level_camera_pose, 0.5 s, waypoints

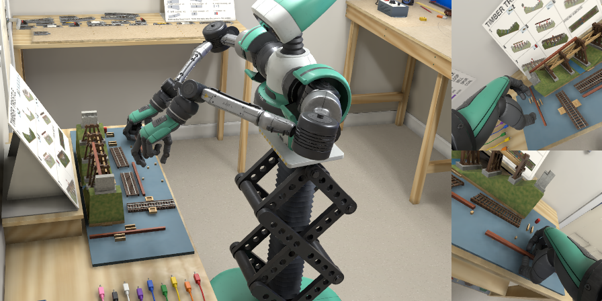R -252 969 1926, -9 99 -8, -96 -10 -24, 6, tips 18 32 106, 18 62 108, 7 44 74, -10 40 66, -21 39 59. L -148 778 1443, 0 100 1, 96 0 29, 38, tips 15 -20 124, 24 -73 125, 6 -73 125, -10 -40 66, -21 -39 59. Base. Camera 981, 3 46 89, 100 -6 0
R437742732491599492404490476006t500500500i500500500m500500500r500500500l500500500 L463695611500600501596500529038t500500500i500500500m500500500r500500500l500500500 B500500500

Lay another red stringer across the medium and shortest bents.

R437742732491599492404490476000t500505500i501491500 Ll501500500
